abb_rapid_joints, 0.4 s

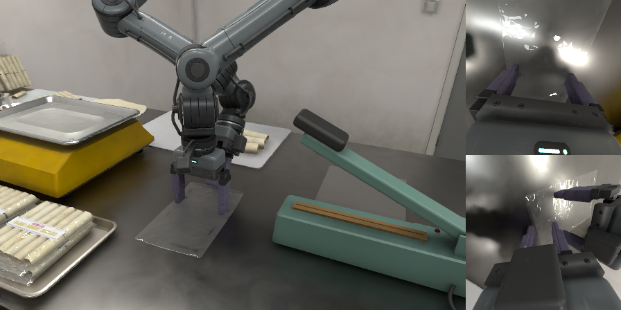R joints 53 18 -106 94 -44 -70 61, 415 -38 26, 58 -6 -82, 81 -8 58, 35. L joints 70 -12 -122 45 -57 3 -32, 484 -46 13, 0 0 -100, -10 -99 0, 94. Torso joints 617. Base. Camera 1076 210 433, -86 -27 -43, -30 95 1
T_ROB_R: MoveAbsJ [53.1,17.8,-105.9,94.1,-43.8,-70.4,61.4], vmax, fine, tool0;
T_ROB_R: g_MoveTo 34.7;
T_ROB_L: MoveAbsJ [69.6,-12.3,-121.5,45.2,-57.0,3.3,-31.9], vmax, fine, tool0;
T_ROB_L: g_MoveTo 94.0;
Set_torso [617.5];
Set_base [0.0,0.0,0.0];

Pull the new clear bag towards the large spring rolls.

T_ROB_R: MoveAbsJ [54.3,17.7,-106.1,92.6,-42.9,-68.4,60.3], vmax, fine, tool0;
T_ROB_L: MoveAbsJ [69.3,-12.3,-121.7,45.0,-56.8,3.2,-32.0], vmax, fine, tool0;
